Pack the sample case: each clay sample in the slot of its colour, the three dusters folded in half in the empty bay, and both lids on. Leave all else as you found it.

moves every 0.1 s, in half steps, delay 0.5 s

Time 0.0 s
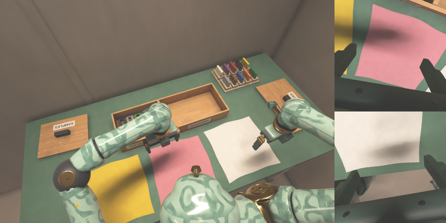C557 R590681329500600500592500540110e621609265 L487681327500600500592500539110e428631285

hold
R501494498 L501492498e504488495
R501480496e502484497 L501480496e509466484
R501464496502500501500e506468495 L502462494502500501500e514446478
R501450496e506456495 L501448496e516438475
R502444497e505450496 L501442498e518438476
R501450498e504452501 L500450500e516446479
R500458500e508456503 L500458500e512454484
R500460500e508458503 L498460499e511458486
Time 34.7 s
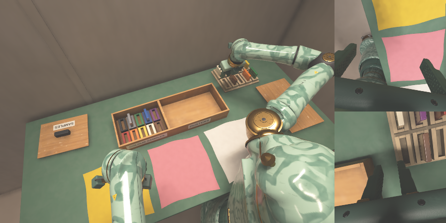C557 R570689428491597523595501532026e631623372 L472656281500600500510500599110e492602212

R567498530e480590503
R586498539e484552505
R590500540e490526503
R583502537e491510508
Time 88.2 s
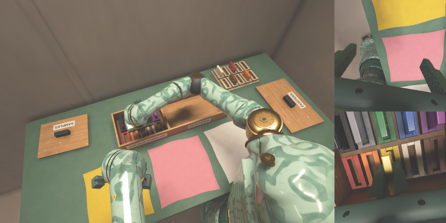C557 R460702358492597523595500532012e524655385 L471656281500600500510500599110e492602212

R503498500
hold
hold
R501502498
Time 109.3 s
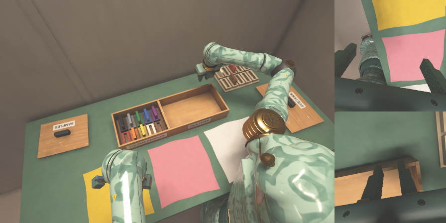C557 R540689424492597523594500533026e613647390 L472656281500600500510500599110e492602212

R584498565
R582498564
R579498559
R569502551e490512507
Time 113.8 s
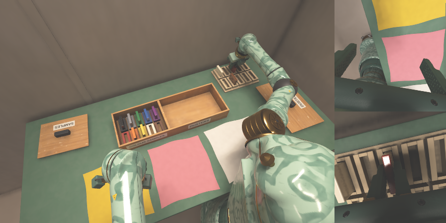C557 R588708461492597523595500533014e619665382 L472656282500600500510500599110e492602212

hold
R501490498
R501478498
R501464498
R500450500e500482507
R500436500
R497426498
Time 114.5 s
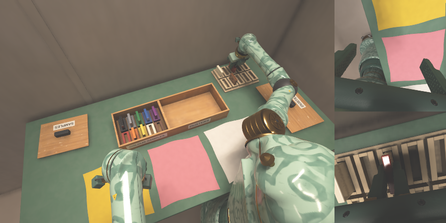C557 R588708461492597523595500533012e619665382 L472656282500600500510500599110e492602212

R482422484
R461428469e505466504
R436454452
R419482442
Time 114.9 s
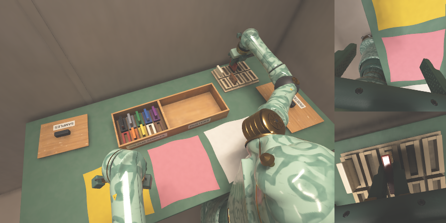C557 R588700461492597524595500533012e619662382 L472656281500600500510500599110e492602212

R412498434500502500500e502486501
R411500432
R411500432
R411502432e482482517
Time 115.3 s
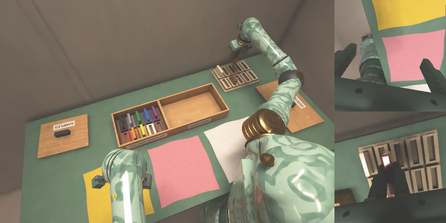C557 R582684456492597524595500533012e621654384 L472656281500600500511500599110e492602212

R409500432e472482524
R409500432e464478528
R409500432e460476530
R410498433e448480533
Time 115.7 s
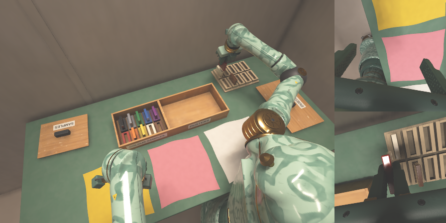C557 R563683443493597524595499532012e621650384 L472656282500600500510500599110e492602212

R410498433e442482534
R410500433e432482534
R410498433e425486534
R410498433e416494532
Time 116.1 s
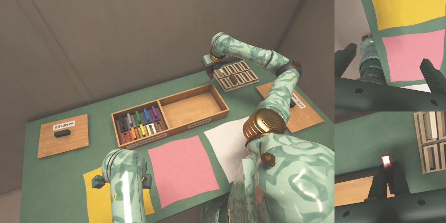C557 R544684429493597524595499532012e616645389 L472656282500600500510500599110e492602212

R412498434502498501500
R412498434
R410498433
R410498433
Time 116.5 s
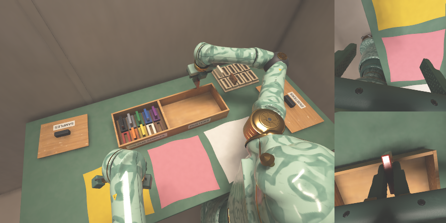C557 R525684414493597524595500532012e603641396 L472656282500600500511500599110e492602212

R412498434
R412498434
R410498433
R411496432
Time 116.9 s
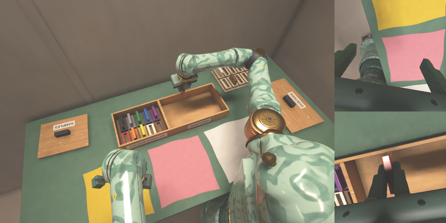C557 R506684400493597524595499532012e584639402 L472656282500600500510500599110e492601212

R413496433
R412496434
R412498434500500503500
R412498434
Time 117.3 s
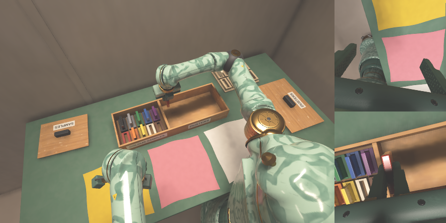C557 R487684386493597524595499532012e560641402 L472656282500600500510500599110e492601212

R412498434
R412498434
R415506437
R422518444
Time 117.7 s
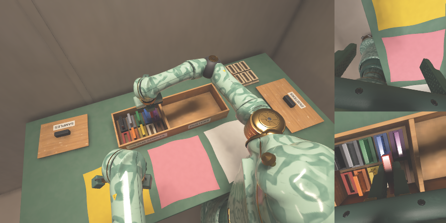C557 R468684372493597524595499532012e537641395 L472656282500600500510500599110e492601212

R446542462
R472560481
R491562496
R499552502
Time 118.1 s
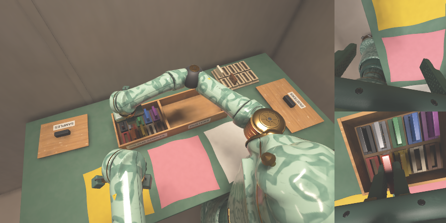C557 R450684358493597523595499532012e518641382 L471656281500600500510500599110e492601212

R502538501
R502526501
R502512501
hold
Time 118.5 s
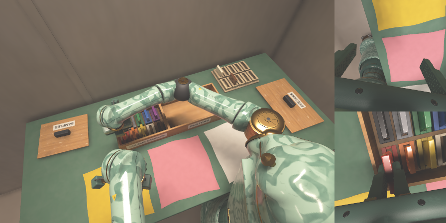C557 R440694350493597524595499532012e508645370 L471656281500600500511500599110e492601212

R502498501
hold
hold
hold
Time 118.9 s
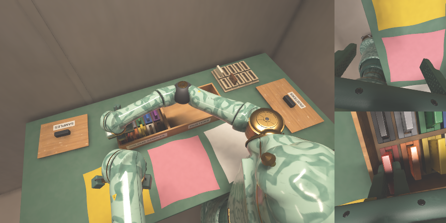C557 R440702350492597524595500532012e508650370 L471656281500600500510500599110e492601212

hold
R503498500
hold
hold
R501498498
hold
hold
R501500498
R501502498
R502504497
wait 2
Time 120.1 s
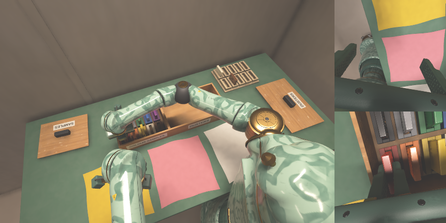C557 R440702350492597524595500532012e509651370 L471656281500600500510500599110e492601212

hold
R502502501
R502504501
R502506501
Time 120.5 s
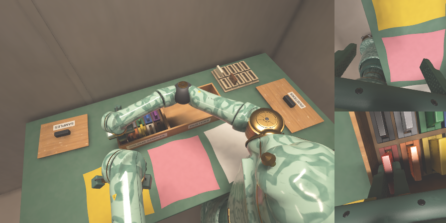C557 R440703350492597524595500532012e509651370 L471656281500600500510500599110e492601212

R500508500
R500512500
R500512500
R501512498
R501512498
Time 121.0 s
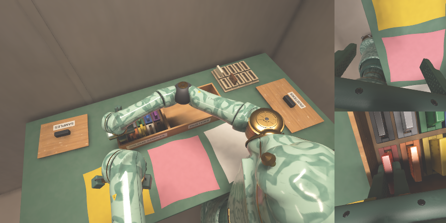C557 R440704350492597524595500532012e509651370 L471656281500600500510500599110e492601212

R503512500
R503508500
hold
hold
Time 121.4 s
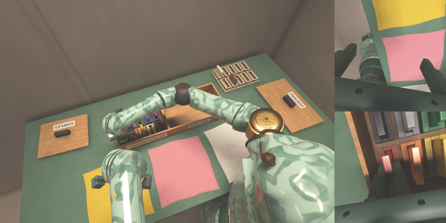C557 R440706350492597524595500532012e509653370 L471656281500600500510500599110e492601212

hold
R501498498500500500507
hold
hold
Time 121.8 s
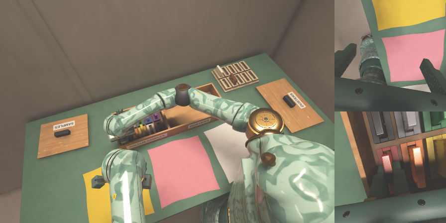C557 R440709350492597524595500532012e509654370 L471656282500600500510500599110e492601212

hold
R500500500
hold
hold
hold
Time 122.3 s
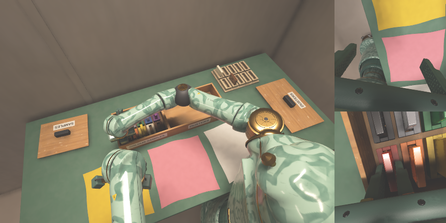C557 R440709350492597524595500532019e509654370 L471656281500600500510500599110e492601212

R502484501
R502470501
R502452501
R504440501
R512426507
R526426515
R555450533
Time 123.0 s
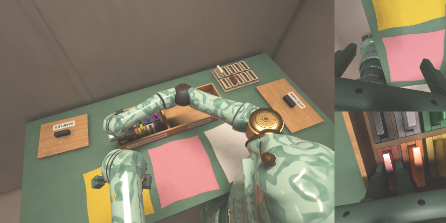C557 R440707350492597524595500532019e509654370 L471656281500600500510500599110e492602212

R581478548
R597496557
R599500558500500497507
R598502556
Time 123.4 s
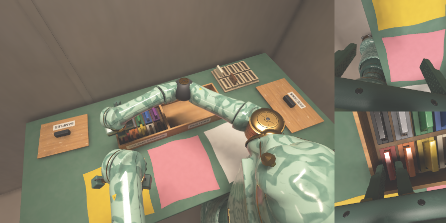C557 R442694351492597524595500532019e509647372 L471656281500600500510500599110e492601212

R598502556
R599502558
R599500558
R600500557
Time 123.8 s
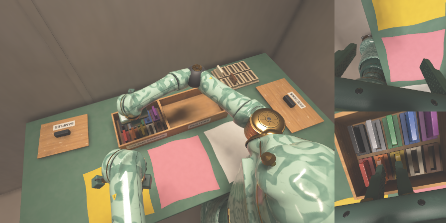C557 R458689361491597524595501532020e522643385 L472656282500600500511500599110e492602212

R598500556
R598500556
R599502558
R599502558
